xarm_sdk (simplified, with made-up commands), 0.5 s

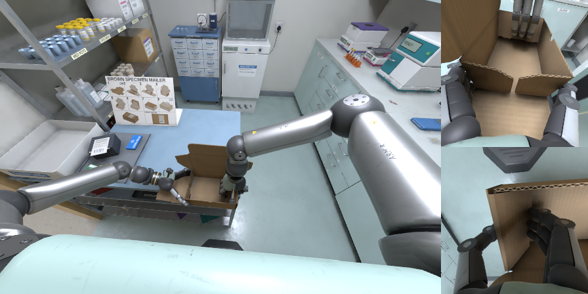R 391 -28 886, 0 -1 -100, 1 100 -1, 43, tips 0 -31 145, 23 31 147, 0 30 147, -23 30 147. L 403 170 876, 0 -92 -39, -100 -3 6, 126, tips 0 85 139, 23 -82 142, 0 -81 142, -23 -82 142. Base. Head 5 52. Camera 130 8 1545, 62 5 -79, 8 -100 0
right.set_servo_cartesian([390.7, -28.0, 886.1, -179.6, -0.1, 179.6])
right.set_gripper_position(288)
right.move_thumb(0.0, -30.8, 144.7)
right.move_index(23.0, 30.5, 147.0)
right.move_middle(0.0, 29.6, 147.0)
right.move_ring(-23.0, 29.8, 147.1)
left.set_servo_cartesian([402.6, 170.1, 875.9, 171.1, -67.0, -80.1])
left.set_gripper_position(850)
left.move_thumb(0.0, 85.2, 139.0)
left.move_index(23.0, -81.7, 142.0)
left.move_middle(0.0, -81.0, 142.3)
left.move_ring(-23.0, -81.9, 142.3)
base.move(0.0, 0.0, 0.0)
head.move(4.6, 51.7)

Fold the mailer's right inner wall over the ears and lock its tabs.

right.set_servo_cartesian([390.8, -35.8, 879.5, -177.3, -0.3, 179.6])
right.set_gripper_position(37)
right.move_thumb(0.0, -6.4, 136.6)
right.move_index(23.0, 16.7, 143.8)
right.move_middle(0.0, 15.1, 143.2)
right.move_ring(-23.0, 16.5, 144.0)
left.set_servo_cartesian([403.1, 169.0, 876.7, 171.1, -67.0, -80.4])
left.move_thumb(0.0, 86.1, 139.0)
left.move_index(23.0, -82.9, 141.9)
left.move_middle(0.0, -81.8, 142.4)
left.move_ring(-23.0, -81.8, 142.1)
head.move(4.5, 51.6)
